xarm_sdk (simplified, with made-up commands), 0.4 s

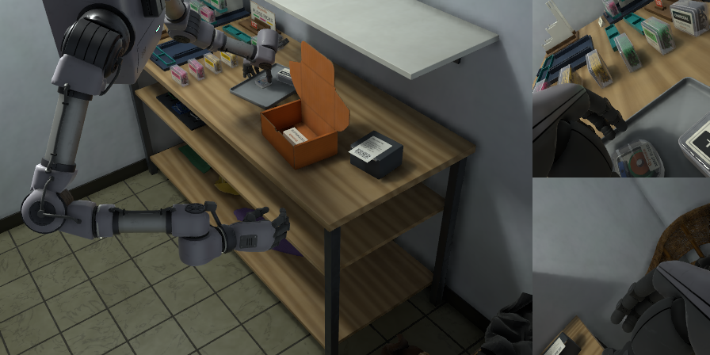R 387 -218 204, 25 93 -26, 97 -26 0, 26, tips 15 27 124, 22 67 126, 5 67 125, -13 67 122, -32 68 110. L 216 713 42, 10 10 -99, 72 -69 1, 69, tips 15 -5 124, 24 -89 126, 5 -89 125, -15 -89 122, -36 -87 110. Base. Camera 585 -1301 1205, -15 76 -63, 99 14 -6
right.set_servo_cartesian([387.2, -218.0, 204.2, -179.1, -75.1, 74.3])
right.set_gripper_position(230)
right.move_thumb(15.3, 26.5, 124.1)
right.move_index(22.3, 67.5, 125.7)
right.move_middle(5.0, 67.5, 125.4)
right.move_ring(-12.6, 67.3, 121.8)
right.move_little(-32.5, 68.1, 109.6)
left.set_servo_cartesian([215.7, 712.7, 41.9, 179.7, -7.9, 46.3])
left.set_gripper_position(607)
left.move_thumb(15.1, -5.0, 124.3)
left.move_index(24.3, -88.5, 125.5)
left.move_middle(5.0, -88.7, 125.3)
left.move_ring(-14.5, -88.9, 121.8)
left.move_little(-36.4, -86.7, 109.8)
base.move(0.0, 0.0, 0.0)

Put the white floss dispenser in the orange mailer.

right.set_servo_cartesian([387.2, -217.9, 204.2, -179.1, -75.1, 74.3])
right.set_gripper_position(228)
right.move_thumb(15.3, 25.7, 124.5)
right.move_index(22.4, 67.1, 125.8)
right.move_middle(5.0, 67.1, 125.4)
right.move_ring(-12.9, 67.2, 121.9)
right.move_little(-32.3, 68.2, 109.6)
left.set_servo_cartesian([216.6, 711.9, 21.2, 179.8, -8.1, 46.6])
left.set_gripper_position(465)
left.move_thumb(15.1, -13.7, 124.3)
left.move_index(24.0, -80.4, 125.5)
left.move_middle(5.0, -79.8, 125.3)
left.move_ring(-14.2, -80.1, 121.8)
left.move_little(-35.7, -84.0, 109.4)
